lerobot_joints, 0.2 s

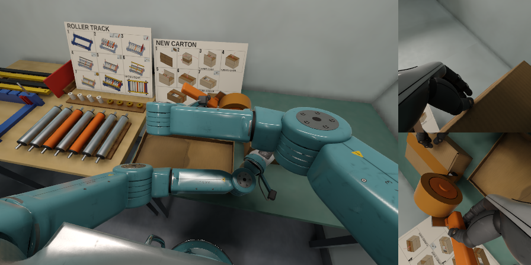R joints 83 -16 -95 73 27 -102 -98, 553 81 212, 99 -9 -5, -8 -33 -94, 12, tips 29 33 124, 18 66 126, 5 54 121. L joints 45 -2 -82 77 -63 -47 100, 515 -186 122, 72 -43 -55, -47 28 -84, 4, tips 15 -39 123, 21 -57 125, 4 -58 125. Torso joints 286. Base. Head 12 52. Camera 149 17 574, 60 13 -79, 21 -98 0
{"right_j1.pos": 83.1, "right_j2.pos": -15.8, "right_j3.pos": -95.4, "right_j4.pos": 73.3, "right_j5.pos": 26.5, "right_j6.pos": -102.5, "right_j7.pos": -98.4, "right_grip.pos": 13, "right_thumb_x.pos": 29.0, "right_thumb_y.pos": 32.9, "right_thumb_z.pos": 123.6, "right_index_x.pos": 18.0, "right_index_y.pos": 66.4, "right_index_z.pos": 126.4, "right_middle_x.pos": 5.0, "right_middle_y.pos": 53.9, "right_middle_z.pos": 121.1, "left_j1.pos": 45.4, "left_j2.pos": -1.6, "left_j3.pos": -82.5, "left_j4.pos": 76.9, "left_j5.pos": -63.1, "left_j6.pos": -47.0, "left_j7.pos": 100.3, "left_grip.pos": 4, "left_thumb_x.pos": 15.2, "left_thumb_y.pos": -38.8, "left_thumb_z.pos": 122.8, "left_index_x.pos": 21.1, "left_index_y.pos": -56.9, "left_index_z.pos": 125.2, "left_middle_x.pos": 4.0, "left_middle_y.pos": -57.6, "left_middle_z.pos": 125.3, "t1.pos": 285.7, "forward.pos": 0.0, "left.pos": 0.0, "turn_left.pos": 0.0, "pan.pos": 12.0, "tilt.pos": 52.0}

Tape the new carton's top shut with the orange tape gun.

{"right_j1.pos": 80.7, "right_j2.pos": -15.9, "right_j3.pos": -95.1, "right_j4.pos": 72.0, "right_j5.pos": 23.6, "right_j6.pos": -103.0, "right_j7.pos": -100.2, "right_grip.pos": 0, "right_thumb_x.pos": 8.1, "right_thumb_y.pos": 56.4, "right_thumb_z.pos": 113.6, "right_index_x.pos": 20.3, "right_index_y.pos": 43.4, "right_index_z.pos": 118.4, "right_middle_x.pos": 5.0, "right_middle_y.pos": 51.4, "right_middle_z.pos": 119.9, "left_j1.pos": 45.1, "left_j2.pos": -1.8, "left_j3.pos": -82.8, "left_j4.pos": 75.6, "left_j5.pos": -63.2, "left_j6.pos": -46.8, "left_j7.pos": 100.9, "left_grip.pos": 33, "left_thumb_x.pos": 14.7, "left_thumb_y.pos": -10.7, "left_thumb_z.pos": 126.6, "left_index_x.pos": 21.0, "left_index_y.pos": -57.1, "left_index_z.pos": 125.3, "left_middle_x.pos": 4.1, "left_middle_y.pos": -57.8, "left_middle_z.pos": 125.4, "t1.pos": 284.6, "forward.pos": 0.0, "left.pos": 0.0, "turn_left.pos": 0.0, "pan.pos": 11.9, "tilt.pos": 52.0}
